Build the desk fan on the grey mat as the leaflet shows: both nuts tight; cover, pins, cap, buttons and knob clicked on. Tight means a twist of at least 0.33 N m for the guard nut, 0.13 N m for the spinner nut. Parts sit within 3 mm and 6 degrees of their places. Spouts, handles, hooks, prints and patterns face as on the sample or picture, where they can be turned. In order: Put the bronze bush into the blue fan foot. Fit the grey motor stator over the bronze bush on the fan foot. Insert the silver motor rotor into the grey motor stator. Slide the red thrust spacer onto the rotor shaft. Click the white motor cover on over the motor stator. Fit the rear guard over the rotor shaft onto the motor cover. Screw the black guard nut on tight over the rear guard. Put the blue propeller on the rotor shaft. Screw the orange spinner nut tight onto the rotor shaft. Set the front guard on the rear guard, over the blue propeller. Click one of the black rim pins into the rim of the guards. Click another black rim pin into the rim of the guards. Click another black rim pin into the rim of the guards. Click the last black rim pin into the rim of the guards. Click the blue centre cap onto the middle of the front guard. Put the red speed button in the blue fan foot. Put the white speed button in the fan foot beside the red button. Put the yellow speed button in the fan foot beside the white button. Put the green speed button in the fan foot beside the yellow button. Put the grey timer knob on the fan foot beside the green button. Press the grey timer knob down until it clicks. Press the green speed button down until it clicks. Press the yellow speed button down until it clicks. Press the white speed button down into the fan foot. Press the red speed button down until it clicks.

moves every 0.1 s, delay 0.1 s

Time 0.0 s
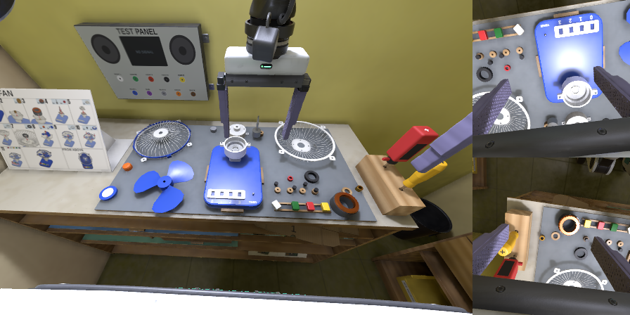C550 R596559292500600500400500504128e630509227 L509566322500600500400500504128e440497293

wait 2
R501500500500501500500
R502501499500503501500
R504501499500504501500
R505501499501505501500e501502495
R505502499501507502500e501502493
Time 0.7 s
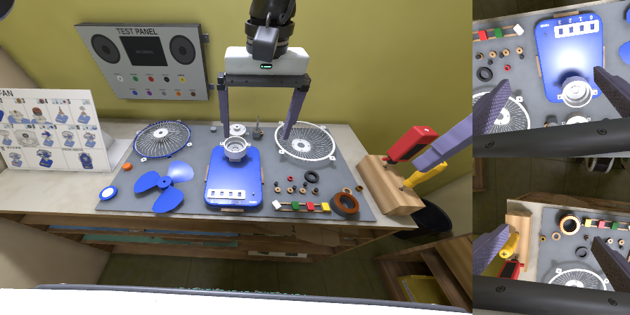C550 R597559292499600500400499508128e631511226 L509566322500600500400500504128e440497293

R506502498500509502500e502505493
R508503498500510503500e503508493
R508504499501511503500e503509492
R507505498501512504500e503511492
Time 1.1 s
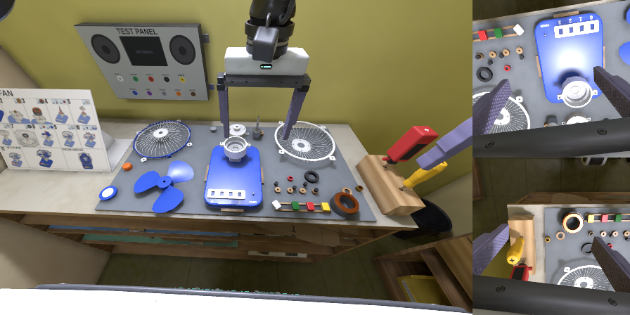C550 R600560291495600502403494522128e632514223 L509566322500600500400500504128e440497293

R506506498500513505500e503512493
R507507499499514505500e503512494
R506508500499514505500e503513495
R504509501499514505500e503514497
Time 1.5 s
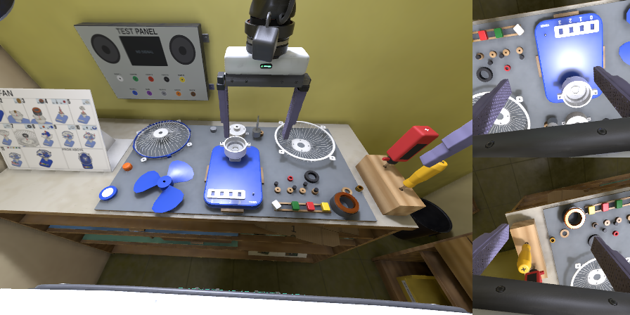C550 R603563290488599503410487542128e633520220 L509566322500600500400500504128e440497293

R502510501499514506500e503515497
R500511502499514506500e503517498
R498511504498514506500e503518502
R496511506497513507500e503519505
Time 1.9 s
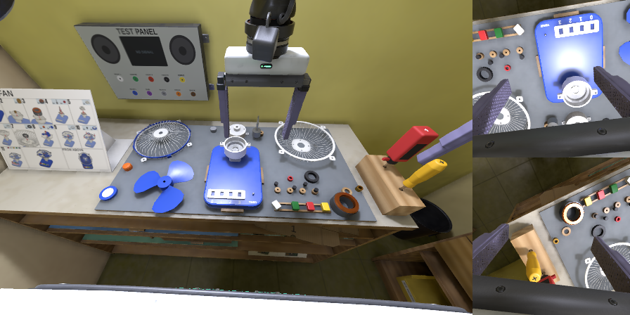C550 R604568291479598505423480560128e635528219 L509566322500600500400500504128e440497293

R494511507497512507500e503517506
R492511508496512506500e502515510
R490510510496511505500e501514513
R489509511496511504500e500513515
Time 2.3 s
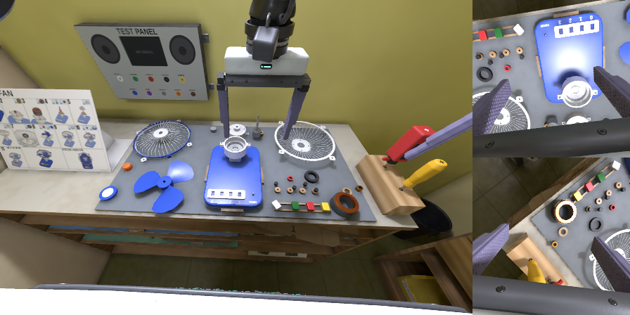C550 R601572295470595505438477575128e635535223 L509566322500600500400500504128e440497293

R488508512495510503500e500510516 Le501500500
R487507512495509502500e499507517
R485505514495510501500e499505520
R486504513495509500500e498501519 Le500499500
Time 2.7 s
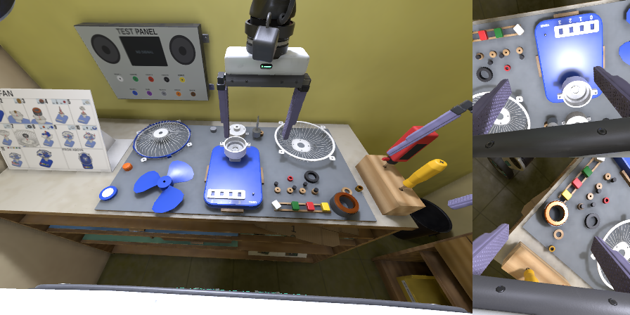C550 R595576300467594502451481585128e635539231 L509566322500600500400500504128e440497294

R488502512495508499500e498498518 Le500500499
R490500512496508498500e497496518 Le500501499
R491499512496509497500e497493517 Le500501500
R493498511496509496500e496491516
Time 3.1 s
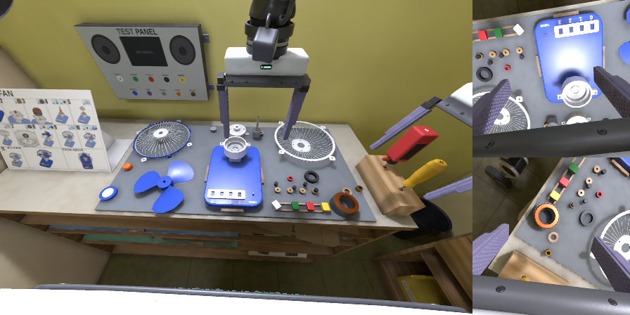C550 R590576305469595499462489592128e634536240 L509566322500600500400500504128e440497293

R495497510497508495500e495489515
R496497509497508494500e495486514
R498496509498508494500e495486513
R500494508499508493500e496487509
